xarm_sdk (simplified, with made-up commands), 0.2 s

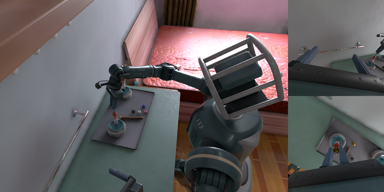R 572 -65 1001, 13 17 -98, 77 -64 -1, 19. L 367 394 1157, 98 -16 -14, -19 -97 -16, 110. Base. Camera 151 594 1769, 26 -69 -68, -94 -34 0
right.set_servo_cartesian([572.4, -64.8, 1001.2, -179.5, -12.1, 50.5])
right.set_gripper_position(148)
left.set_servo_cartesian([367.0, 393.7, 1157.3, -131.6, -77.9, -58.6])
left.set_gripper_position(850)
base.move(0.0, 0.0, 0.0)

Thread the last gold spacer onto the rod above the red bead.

right.set_servo_cartesian([572.4, -64.9, 971.6, -179.1, -12.3, 50.4])
right.set_gripper_position(0)
left.set_servo_cartesian([367.0, 393.7, 1157.3, -131.5, -77.9, -58.6])
